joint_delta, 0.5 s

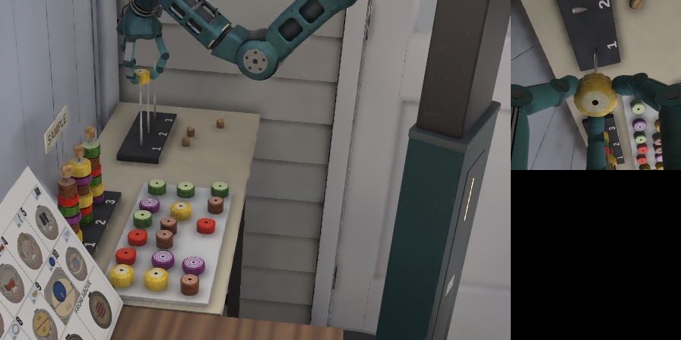R joints -13 33 92 -19 -90 -155, 585 77 208, 0 0 -100, -95 32 0, 38, tips 0 -27 152, 23 14 152, -24 14 153. Torso joints 727. Base. Camera -451 1400 894, 42 -77 -48, -86 -51 6

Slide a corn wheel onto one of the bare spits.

R498488492499519508485t500506498i495495498m506495498 B500500500
